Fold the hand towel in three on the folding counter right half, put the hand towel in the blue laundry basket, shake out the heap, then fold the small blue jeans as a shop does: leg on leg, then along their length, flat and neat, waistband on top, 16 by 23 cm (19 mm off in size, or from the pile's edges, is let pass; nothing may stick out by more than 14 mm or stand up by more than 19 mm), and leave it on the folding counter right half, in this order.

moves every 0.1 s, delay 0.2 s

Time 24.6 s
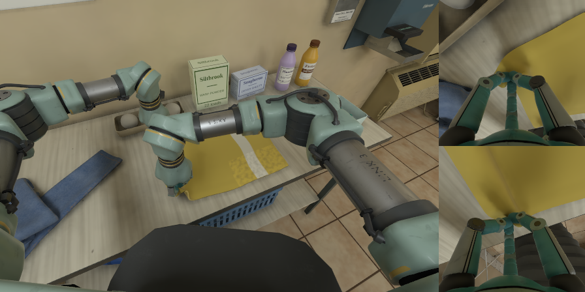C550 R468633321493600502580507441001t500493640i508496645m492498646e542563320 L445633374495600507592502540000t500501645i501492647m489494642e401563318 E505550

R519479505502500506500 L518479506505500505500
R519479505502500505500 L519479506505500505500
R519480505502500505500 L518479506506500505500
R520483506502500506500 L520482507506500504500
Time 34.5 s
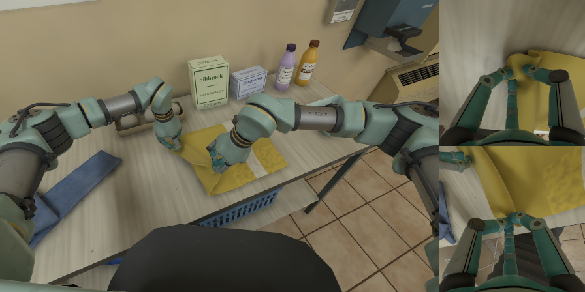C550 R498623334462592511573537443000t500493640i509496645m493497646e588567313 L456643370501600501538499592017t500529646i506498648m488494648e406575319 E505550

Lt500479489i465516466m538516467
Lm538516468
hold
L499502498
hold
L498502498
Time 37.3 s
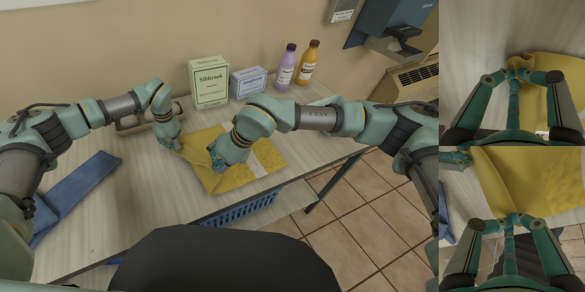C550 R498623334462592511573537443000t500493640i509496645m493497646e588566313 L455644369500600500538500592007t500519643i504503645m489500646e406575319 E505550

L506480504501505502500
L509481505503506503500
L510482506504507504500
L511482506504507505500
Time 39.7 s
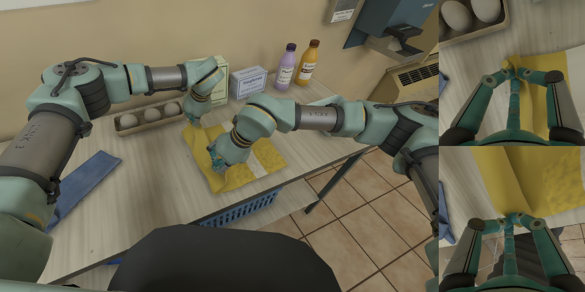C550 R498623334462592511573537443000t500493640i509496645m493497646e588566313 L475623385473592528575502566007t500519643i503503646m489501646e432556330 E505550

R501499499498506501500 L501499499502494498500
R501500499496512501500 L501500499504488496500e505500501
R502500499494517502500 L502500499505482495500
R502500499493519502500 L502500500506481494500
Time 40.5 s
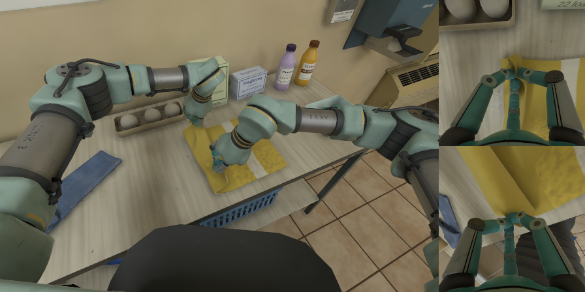C550 R498623334463592512559534427000t500493640i509495645m493497646e589569312 L475624385473592529560493579007t500519643i504503646m489501646e433557330 E505550

R501500499493520502500 L502499500506480494500
R502500499492520502500 L502499500506480494500e507503501
R502500499493519502500 L502500500506480494500e507500501
R502501499493519501500 L501500500507480494500
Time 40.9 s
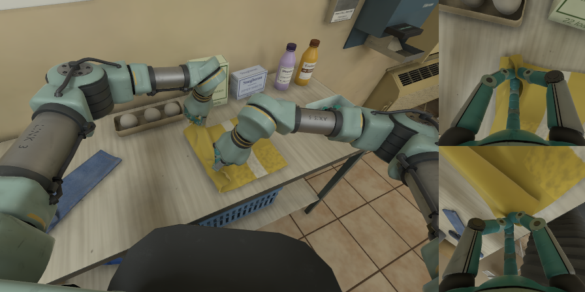C550 R499623334464592512541528413000t500493640i509495645m493498647e588571312 L476624385473592528541484590007t500519643i504503646m490501646e434556330 E505550

R502501499493519501500 L501500501507480493500
R502501499492520501500t500514492 L501500500506479493500
R502501499492520502500 L501500501506479493500e505503500
R502501499492520502500 L501499501506479494500
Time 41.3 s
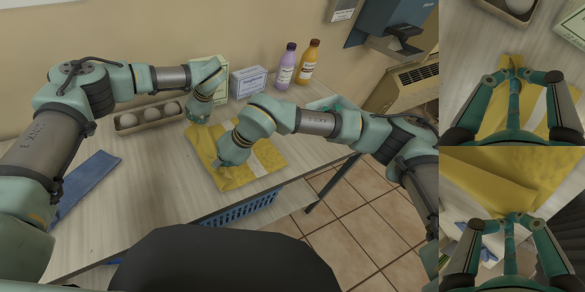C550 R499623335465593513521521405000t500493639i509494645m493498647e588573312 L477624386473592529519476595006t500519643i504503646m490500646e434556330 E505550

R502501499493519502500i463488468 L502499501506480494500i464515465
R502501500493519501500t500513492 L503500499506480494500
R501500500493519501500t500490507i494506501m503500500 L502500499506480494500e507504501
R501500500493520501500t500491507i495507501m500502500 L501501499506480494500
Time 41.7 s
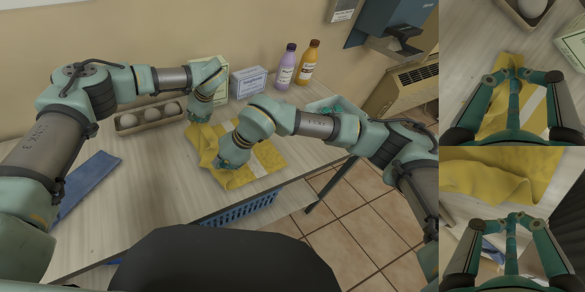C550 R500625335465593512499513401000t500494639i508495645m496500646e588576311 L477625386473592529495469595007t500519643i504503646m490500646e435557330 E505550

R501500499493520502500t500492507 L501500500506480494500e507497501
R502501499493520502500t500496505i494504499 L501500500506480494500
R502500500493519502500t500502501 L502499500506480494500
R502500500494516501500t500505500 L502499499505484494500
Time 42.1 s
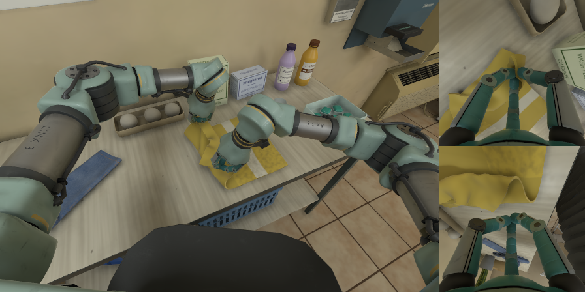C550 R501625335467594512478505403001t500488645i507501647m494502648e587578310 L478625387473592529472464589007t500519643i505503646m491500646e436558330 E505550

Rt500505500m503499499 L502499499503490496500
Rt500505500 L500499499502495498500m537516467
Rt500506500
Rt500505498i492497497m508496496
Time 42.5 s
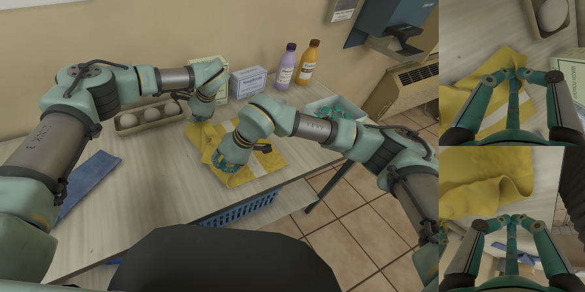C550 R501625335467594512460498408000t500490647i507502648m494503648e587580310 L478625387473592529454462580006t500519643i505503646m491500646e437557330 E505550

Rt500505497i492496496
Rt500504497i493497496m507496496
Ri493496496m507495496
R500499499500499500500i493497496m507496496
R498498500502494497500t500497499i501501498m499500498
R497498501504488494500t500483500i515509499m485508499
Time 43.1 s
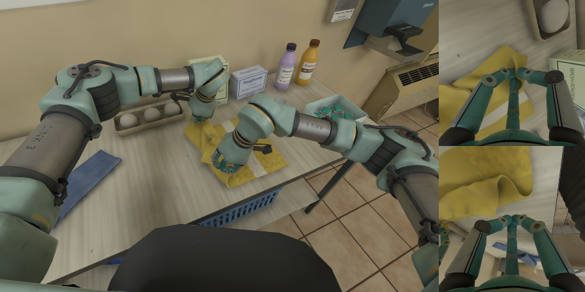C550 R501625335468594512459497409000t500492647i506503648m494504648e587580310 L478626387473592529452461579006t500519643i505503646m491500646e437557330 E505550

R495498502506483491500t500478499i524515499m476514499
R495498503506481490500t500476500i523514500m476514500
R495498503506480490500m485509500
R495497502506480490500
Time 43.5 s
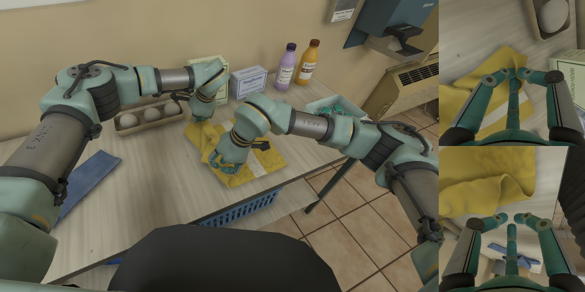C550 R500625336471595512469502405022t500479647i516509647m484509647e585577312 L478626387473592529453461579006t500519643i505503646m491500646e437557330 E505550

R495498502506480490500
R495497502506480490500
R495498503506480490500
R495498503506480490500
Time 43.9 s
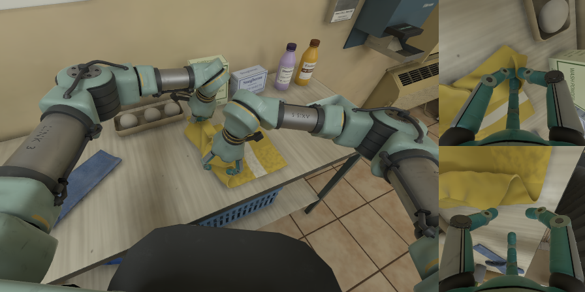C550 R499625337479597512491511401055t500464647i531518647m469518647e580571315 L478626387473592529452461579006t500519643i505503646m491500646e437557330 E505550

R495498502506480490500
R495497502506479490500
R496498502506480490500
R495498502506480490500
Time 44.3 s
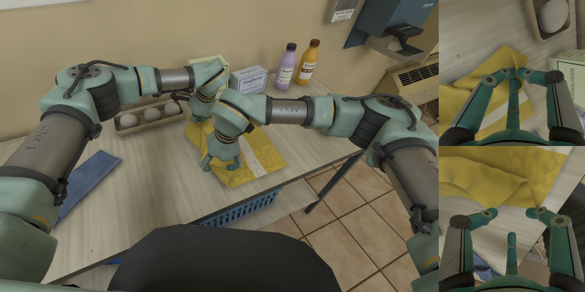C550 R498625338487598515514517402056t500464647i531518647m469518647e575565318 L478626387473592529453461579006t500519643i505503646m491500646e437557330 E505550

R495498502506480490500
R495498502506480490500
R496498502507480490500
R495498502507480491500
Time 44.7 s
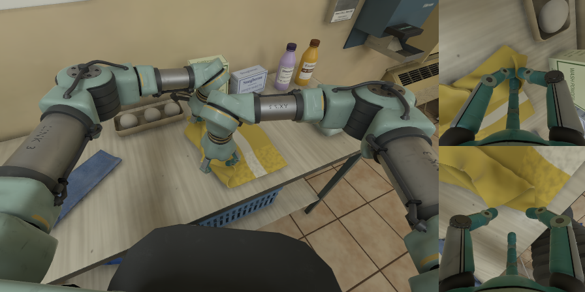C550 R496625339494598519538520410056t500464647i531518647m469518647e569559320 L478626387473592529453461579006t500519643i505503646m491500646e437557330 E505550

R496498502506480491500
R496498502506480490500
R495499503504480489500
R495500503501480488500
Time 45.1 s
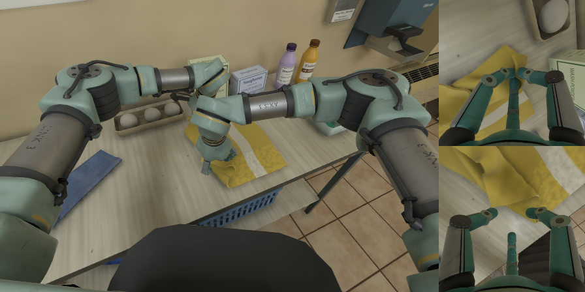C550 R495625341499597525559521422056t500464647i531518647m469518647e564554321 L478626387473592529452461579006t500519643i505503646m491500646e437557330 E505550

R494501504499480487500
R494501504498480487500
R494501505498480487500
R494501504498481487500
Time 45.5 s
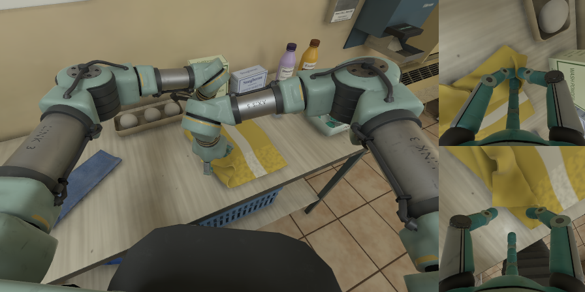C550 R494625342506596528577514438056t500464647i531518647m469518647e558549321 L478626387473592529452461579006t500519643i505503646m491500646e437557330 E505550

R494501504498481487500
R495501504498481487500
R495501505498480487500
R495502504498480487500
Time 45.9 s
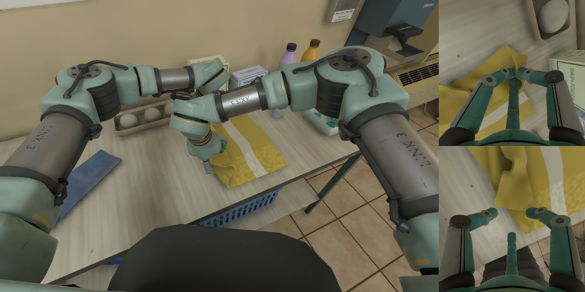C550 R492626344514595528590500456056t500464647i531518647m469518647e550546321 L478626387473592529452461579006t500519643i505503646m491500646e437557330 E505550

R494501504498480487500
R494501504498481487500
R494501504498481487500
R495502504498481487500
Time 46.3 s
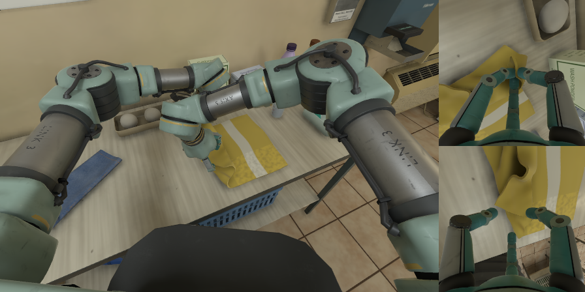C550 R490627346521593529596486477056t500464647i531518647m469518647e542543320 L478626387473592529452461579006t500519643i505503646m491500646e437557330 E505550

R495502504499480487500
R495502504498480487500
R495502504498480487500
R495501504498481487500e482507496
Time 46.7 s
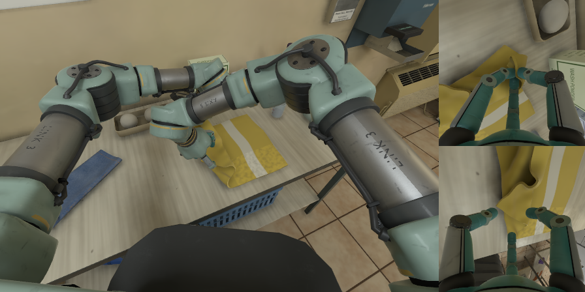C550 R488627348528590533596471498056t500464647i531518647m469518647e534541319 L478626387473592529452461579006t500519643i505503646m491500646e437557330 E505550

R495501504498481487500e485511497
R495502504498482488500
R497506502499486491500
R499510501e493514499
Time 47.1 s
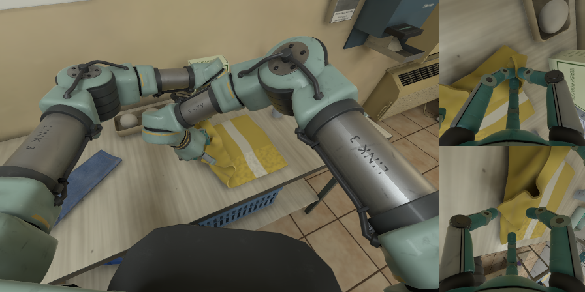C550 R487628349533587537589458519056t500464647i531518647m469518647e527542317 L478626387473592529452461579006t500519643i505503646m491500646e437558330 E505550

R501514500e499519501
R502515499e501522502
R502516499e502522502
R502516499
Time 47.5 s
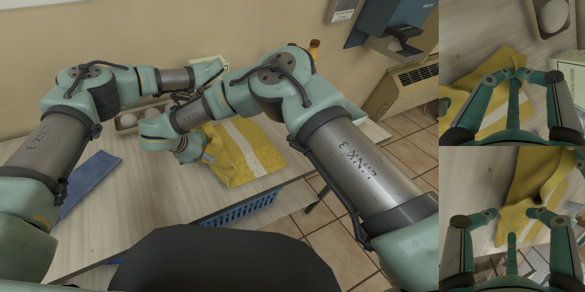C550 R486631351535584540582451530056t500464647i531518647m469518647e525545317 L478626387473592529452461579006t500519643i505503646m491500646e437557330 E505550

R502516499
R502515499
R501510499
R501505499
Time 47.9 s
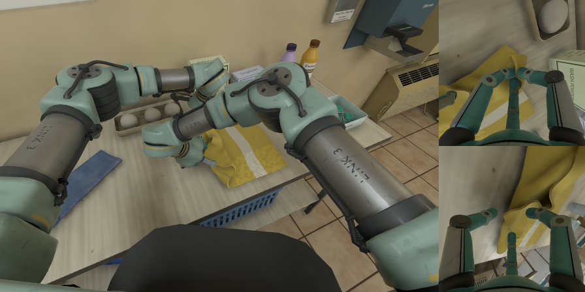C550 R486637351535584540582451530056t500464647i531518647m469518647e525552317 L478626387473592529452461579006t500519643i505503646m491500646e437558330 E505550

hold
hold
hold
R504499500
